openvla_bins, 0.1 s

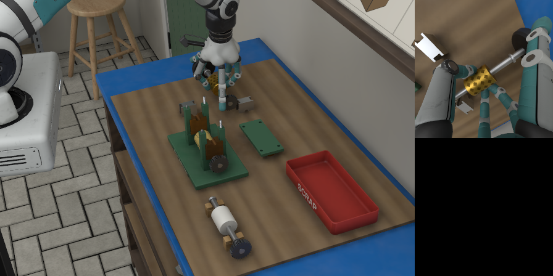R 35 -149 1806, 1 73 69, 93 -25 26, 28, tips 0 -35 145, 110 -37 131, 7 14 145, -7 14 146, -106 -36 135. Base. Camera 986, -6 -81 -58

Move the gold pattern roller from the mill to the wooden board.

128 128 128 128 128 128 21 128 128 128 128 128 128 128 128 128 128 128 128 128 128 128 128 128 128
